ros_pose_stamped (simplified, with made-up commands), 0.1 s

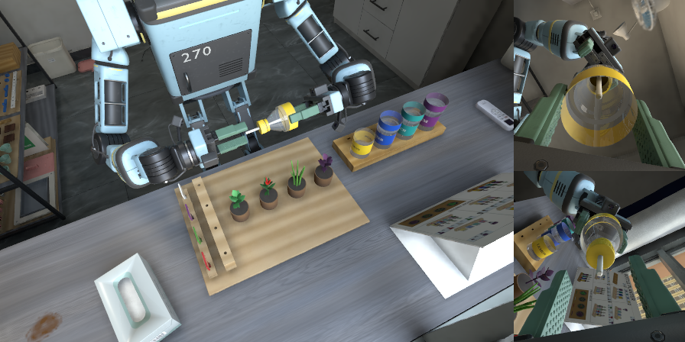R 467 -50 291, 0 100 -1, 25 1 97, 56. L 469 78 293, 0 -100 -4, 80 -2 59, 61. Base. Camera 960 -186 841, -56 18 -81, 40 91 -7
right_pose: {position: {x: 0.4667, y: -0.0502, z: 0.2908}, orientation: {x: -0.089, y: -0.704, z: -0.699, w: 0.085}}
right_gripper: {position: 0.0559}
left_pose: {position: {x: 0.4686, y: 0.0778, z: 0.2931}, orientation: {x: 0.644, y: 0.326, z: -0.311, w: 0.619}}
left_gripper: {position: 0.0606}
base: {forward: 0.0000, left: 0.0000, turn_left: 0.000}

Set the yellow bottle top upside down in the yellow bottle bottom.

right_pose: {position: {x: 0.4565, y: -0.0952, z: 0.2892}, orientation: {x: -0.092, y: -0.735, z: -0.666, w: 0.083}}
left_pose: {position: {x: 0.4707, y: 0.1191, z: 0.2952}, orientation: {x: 0.683, y: 0.349, z: -0.292, w: 0.572}}
left_gripper: {position: 0.0579}
base: {forward: 0.0001, left: 0.0000, turn_left: 0.000}
